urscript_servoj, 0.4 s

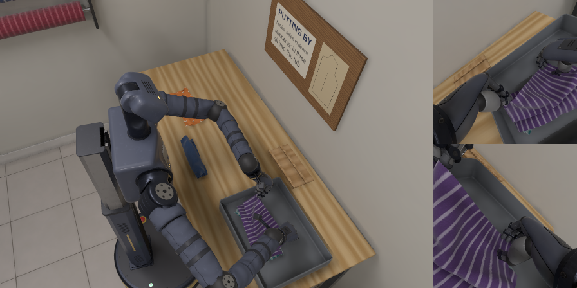R joints 60 65 -88 98 61 -29 22, 532 -296 22, 0 5 -100, 92 40 2, 25, tips 15 27 124, 21 67 125, 4 66 125, -12 67 122, -28 69 109. L joints 69 1 -84 88 46 -87 93, 480 -136 115, -23 -17 -96, -97 -7 25, 0, tips 13 -46 124, 22 -49 125, 8 -53 129, -12 -43 120, -28 -49 109. Torso joints 700. Base. Camera 109 -787 1414, 16 59 -79, 97 -25 1
servoj([1.0430, 1.1338, -1.5421, 1.7148, 1.0641, -0.5140, 0.3875]) # right
rq_move(189) # right
set_thumb([0.015, 0.027, 0.124]) # right
set_index([0.021, 0.067, 0.125]) # right
set_middle([0.004, 0.066, 0.125]) # right
set_ring([-0.012, 0.067, 0.122]) # right
set_little([-0.028, 0.069, 0.109]) # right
servoj([1.2103, 0.0221, -1.4643, 1.5445, 0.8093, -1.5151, 1.6194]) # left
rq_move(255) # left
set_thumb([0.013, -0.046, 0.124]) # left
set_index([0.022, -0.049, 0.125]) # left
set_middle([0.008, -0.053, 0.129]) # left
set_ring([-0.012, -0.043, 0.120]) # left
set_little([-0.028, -0.049, 0.109]) # left
set_torso([0.700])
set_base([0.000, 0.000, 0.0000])

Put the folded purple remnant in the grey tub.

servoj([1.0371, 1.1217, -1.5451, 1.6987, 1.0632, -0.5088, 0.3864]) # right
rq_move(227) # right
set_thumb([0.016, 0.040, 0.120]) # right
set_index([0.021, 0.060, 0.123]) # right
set_middle([0.004, 0.062, 0.124]) # right
set_ring([-0.012, 0.061, 0.122]) # right
set_little([-0.028, 0.063, 0.109]) # right
servoj([1.2105, 0.0204, -1.4635, 1.5388, 0.8108, -1.5133, 1.6162]) # left
set_thumb([0.020, -0.080, 0.105]) # left
set_index([0.018, -0.028, 0.114]) # left
set_middle([0.005, -0.037, 0.119]) # left
